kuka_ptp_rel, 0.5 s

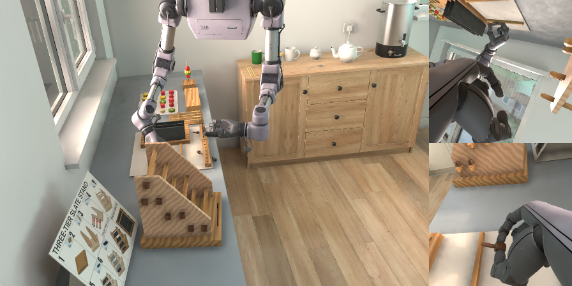R joints -24 19 92 65 -51 -13, 249 -236 67, -25 63 -73, 97 11 -23, 3, tips 16 33 108, 22 57 109, 5 45 63, -12 42 56, -28 40 52. L joints -5 0 95 91 -86 147, 404 4 295, 56 -75 34, 62 66 43, 11, tips 15 -28 108, 22 -65 110, 5 -43 74, -11 -40 66, -27 -38 59. Torso joints 678. Base. Camera 1806 447 1083, -83 -24 -50, -25 97 -6

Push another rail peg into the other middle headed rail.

R: PTP_REL {A1 2.34, A2 -0.95, A3 -2.47, A4 5.02, A5 -1.33, A6 15.74}
R: GRIP(0.0)
L: PTP_REL {A1 -0.06, A2 -0.01, A3 0.03, A4 -0.01, A5 0.00, A6 -0.01}
